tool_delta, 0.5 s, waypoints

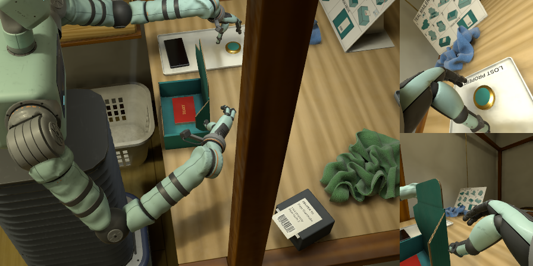R 31 1110 915, -24 53 82, 80 -36 47, 48, tips 13 9 105, 18 70 105, 4 70 105. L 88 1206 1364, -1 100 0, -80 -1 -60, 81, tips 12 8 104, 18 -86 105, 3 -87 105. Base. Camera 2082, -1 79 61, 100 1 0

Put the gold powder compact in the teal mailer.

R500500500500500500501t500500500i500500499m500500500 L504478510501500499500t500500500i500499500m500499500 B500500500
